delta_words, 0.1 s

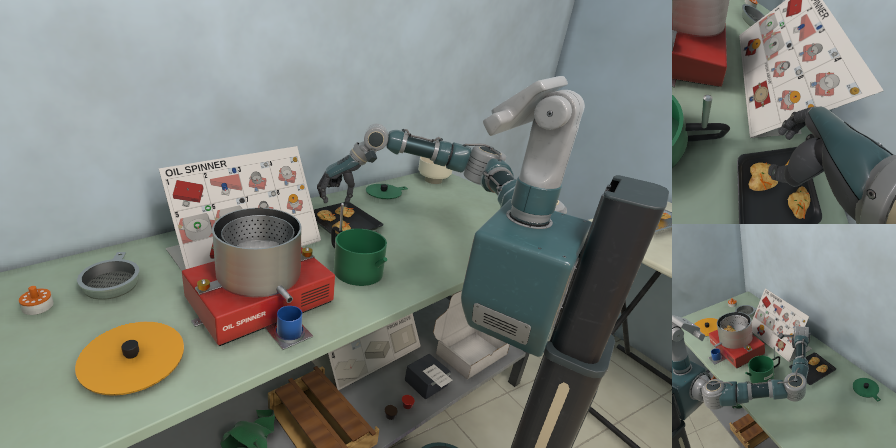R 34 574 1266, 0 100 -1, -100 0 0, 50, tips 15 14 125, 24 79 125, 7 80 126, -10 41 66, -22 39 59. Base. Camera 1488, 3 46 89, 100 -6 0

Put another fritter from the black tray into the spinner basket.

R right 18 down 32 away 34 ccw 4 open 1t500501500i500500500m500500500r500500499l500500500 B500500500
